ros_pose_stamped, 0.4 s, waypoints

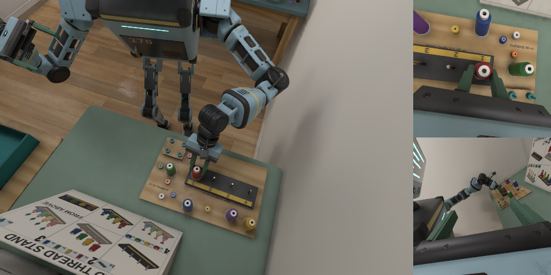R 381 -245 315, 26 96 -11, 89 -28 -36, 110. L 614 244 70, 48 -16 -86, -32 -95 0, 33. Base. Camera 860 259 778, -47 1 -88, -9 99 6
right_pose: {position: {x: 0.3810, y: -0.2449, z: 0.3148}, orientation: {x: -0.664, y: -0.334, z: -0.446, w: 0.498}}
right_gripper: {position: 0.1100}
left_pose: {position: {x: 0.6141, y: 0.2442, z: 0.0703}, orientation: {x: 0.952, y: -0.157, z: 0.258, w: 0.042}}
left_gripper: {position: 0.0331}
base: {forward: 0.0000, left: 0.0000, turn_left: 0.000}

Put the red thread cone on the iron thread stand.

right_pose: {position: {x: 0.3809, y: -0.2449, z: 0.3148}, orientation: {x: -0.664, y: -0.334, z: -0.446, w: 0.498}}
left_pose: {position: {x: 0.6139, y: 0.2440, z: 0.0667}, orientation: {x: 0.952, y: -0.157, z: 0.260, w: 0.042}}
left_gripper: {position: 0.0000}
base: {forward: 0.0000, left: 0.0001, turn_left: 0.000}
